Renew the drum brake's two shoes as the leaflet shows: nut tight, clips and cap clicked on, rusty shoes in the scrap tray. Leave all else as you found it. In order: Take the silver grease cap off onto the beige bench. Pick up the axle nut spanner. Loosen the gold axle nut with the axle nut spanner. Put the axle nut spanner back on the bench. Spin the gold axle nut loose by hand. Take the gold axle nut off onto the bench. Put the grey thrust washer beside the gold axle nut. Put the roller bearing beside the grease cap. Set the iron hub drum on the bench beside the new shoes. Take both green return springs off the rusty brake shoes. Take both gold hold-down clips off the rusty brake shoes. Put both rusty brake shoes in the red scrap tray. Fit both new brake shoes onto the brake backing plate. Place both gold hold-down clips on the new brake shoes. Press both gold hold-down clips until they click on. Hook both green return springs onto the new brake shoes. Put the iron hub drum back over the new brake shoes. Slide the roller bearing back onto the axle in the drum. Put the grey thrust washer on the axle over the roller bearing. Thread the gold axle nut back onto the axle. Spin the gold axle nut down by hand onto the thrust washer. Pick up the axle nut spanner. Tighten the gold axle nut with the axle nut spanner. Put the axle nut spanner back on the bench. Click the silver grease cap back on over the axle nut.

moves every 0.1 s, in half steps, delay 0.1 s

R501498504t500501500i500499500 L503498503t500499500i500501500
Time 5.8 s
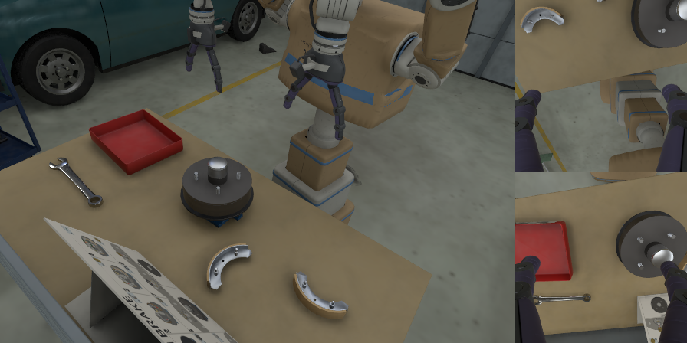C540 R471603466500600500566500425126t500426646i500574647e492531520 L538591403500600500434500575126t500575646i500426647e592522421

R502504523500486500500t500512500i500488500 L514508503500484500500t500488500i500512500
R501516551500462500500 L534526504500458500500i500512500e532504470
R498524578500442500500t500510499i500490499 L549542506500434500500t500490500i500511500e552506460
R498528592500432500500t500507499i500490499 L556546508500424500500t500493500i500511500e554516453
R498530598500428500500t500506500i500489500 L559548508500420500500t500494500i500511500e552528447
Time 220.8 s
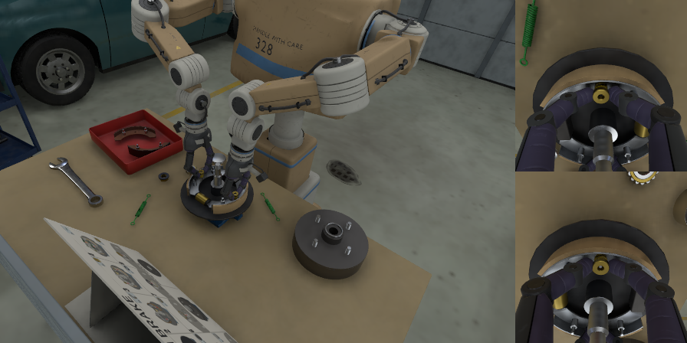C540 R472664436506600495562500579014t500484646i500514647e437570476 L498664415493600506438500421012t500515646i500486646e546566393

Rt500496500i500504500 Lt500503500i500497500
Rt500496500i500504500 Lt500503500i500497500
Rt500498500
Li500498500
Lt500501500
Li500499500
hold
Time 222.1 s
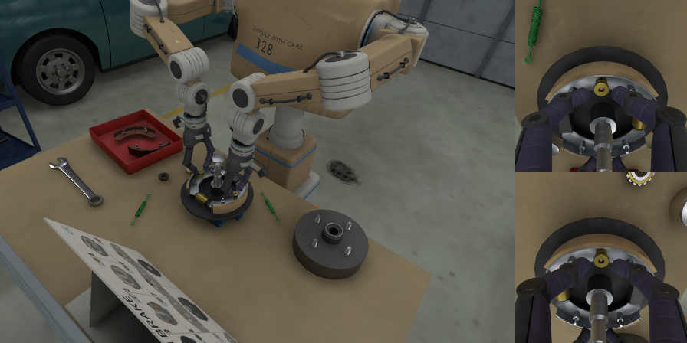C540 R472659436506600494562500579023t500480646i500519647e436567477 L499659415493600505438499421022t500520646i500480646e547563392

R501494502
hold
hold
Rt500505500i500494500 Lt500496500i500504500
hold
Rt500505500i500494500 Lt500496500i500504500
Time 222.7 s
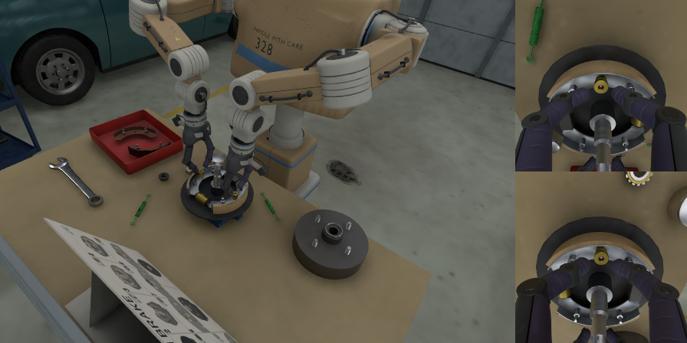C540 R472658436506600495562500579017t500483646i500517647e436567477 L499659415493600505438500421019t500518646i500482646e546563392

Rt500505500i500494500 Lt500496500i500504500
Rt500505500i500494500 Lt500496500i500504500
Rt500505500i500494499 Lt500496500i500504500
Rt500505500i500493499 Lt500496500i500504500
Rt500505500 Lt500496500i500504500
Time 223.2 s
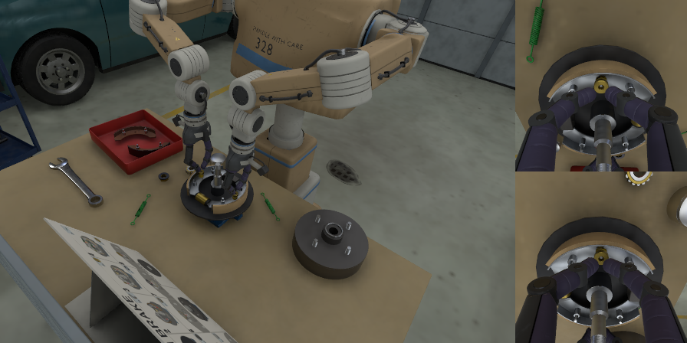C540 R472658436506600495562500579002t500490646i500509647e436567477 L499659415493600505438500421008t500512646i500487646e546563392

Rt500502499i500496499 Lt500496500i500505500
Rt500506497i500492496 Lt500496500i500505500
Rt500504498i500493497 Lt500497500i500505500
Ri500494498 Lt500498499i500504498
Lt500495498i500508496
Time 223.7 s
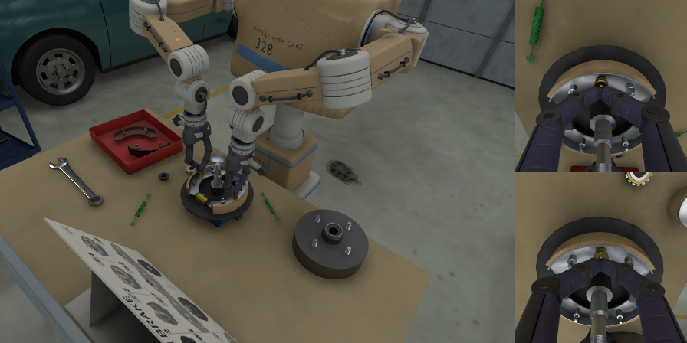C540 R472658436506600495562500579000t500493646i500505647e436567477 L499659415493600505438500421000t500506646i500494646e546563392

Lt500496498i500506497
Ri500495498 Lt500496499i500505498
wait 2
Lt500497498i500505498
R501502502 L501502502
R501506502t500503499 L501506502e496500501
R502510503i500496498e503510498 L503508500
R502510503e505506496 L504508502i500504498
R501510502t500505497i500493497e503504500 L501510502501502502500t500495498i500507497
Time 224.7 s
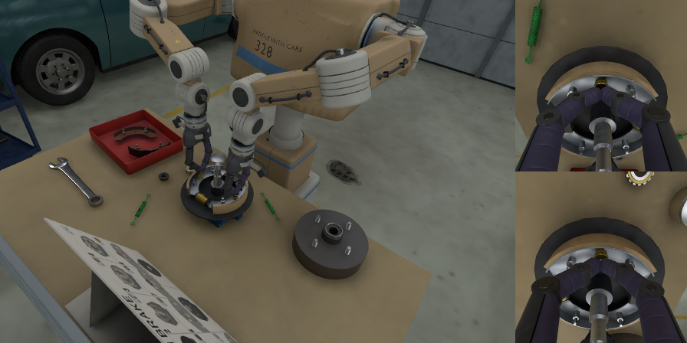C540 R472660436507600495562500579000t500492646i500505646e436568477 L499660415493600505439500421000t500506646i500494646e546563393

R501514502t500510495i500487494e501510502 L501514502t500491496i500513494
R500518500t500512494i500485493 L501518502502500499500t500489495i500516493
hold
R500498500t500513495 L500498500500500500500
R498498501 L501498502
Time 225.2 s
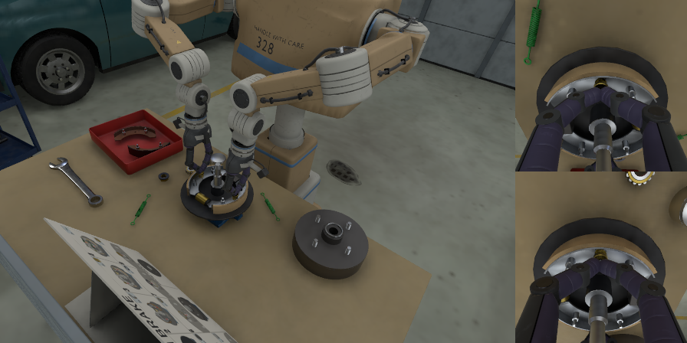C540 R472661436506600494562501579000t500492646i500504645e437568477 L499660414493600505438500421000t500506645i500494645e546563393

Ri500484493
hold
hold
hold
R495470504500506500500 L505466506
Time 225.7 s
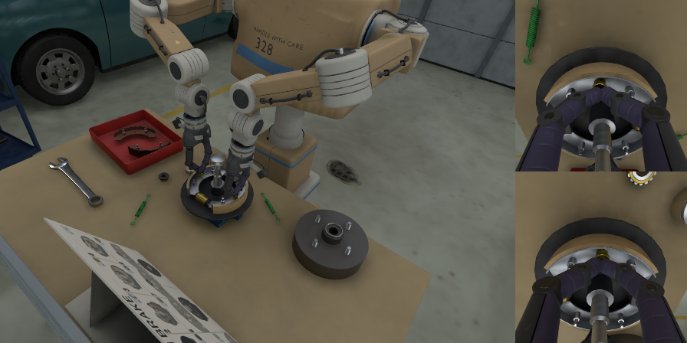C540 R471660435506600494562500579000t500493646i500504646e437568477 L499660414493600505438499422000t500506645i500495646e546562393

R487444500497516500500 L510438507503504500500
R476448491490538500500 L525440506510520503500
R466476488487560500500 L538470506519538508500
R458492484484572499500 L545490506523550513500
R454496482482574496500 L551500504522554516500
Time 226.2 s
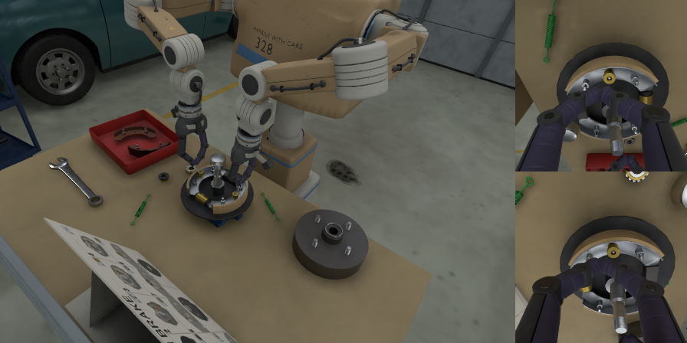C540 R465652433504599486583505555000t500493646i500505646e431565482 L504651416491598515425503434000t500506645i500495646e557557386

R454496482480572493500 L548504506521550517500
R453496485478572491500 L542504508518542517500
R456496486480566490500t500505498i500493497 L526502508510524510500t500495498i500507497
R463498488481556489500t500502498i500496498 Lt500498499i500503498
R477498493487534493500i500496498e489506516
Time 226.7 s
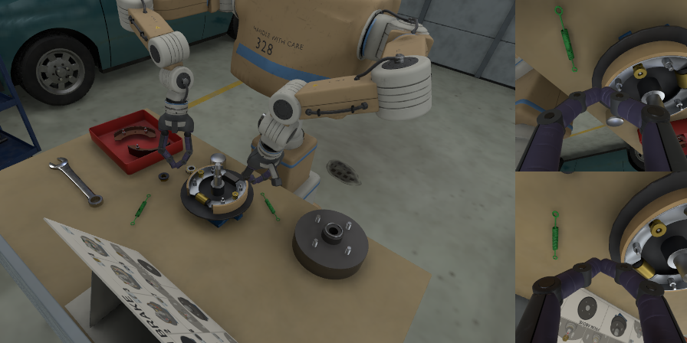C540 R454652428497595469600502496000t500493646i500505646e424570490 L513652417487594531407499463000t500506646i500494646e568559380

R492498499495514496500i500496498 Lt500498499i500503498
hold
Rt500503499 L503498500
Ri500497499
Li500504499
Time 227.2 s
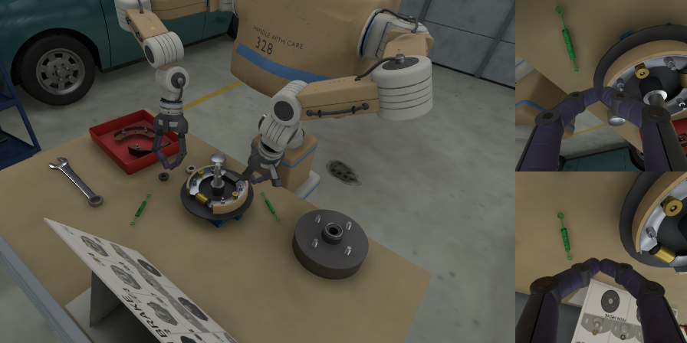C540 R451652427496594466599499485000t500492646i500505646e423569491 L513652417487594531407500463000t500506646i500493646e568559380

hold
hold
L503498500
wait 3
Lt500502501i500501500
Lt500514504i500483505
Lt500538507i500467507
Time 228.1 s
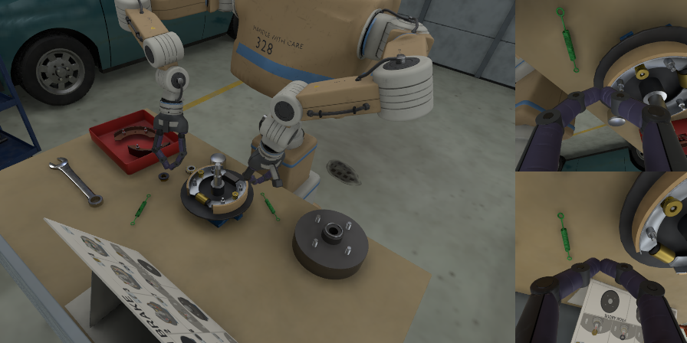C540 R451652427496594466599499486000t500492646i500505646e423569491 L513652417487594531407500463000t500507646i500493646e568559380

Rt500502498 Lt500556502i500444502
Lt500547497
Lt500530493i500465493
Rt500503499 Lt500514495
hold
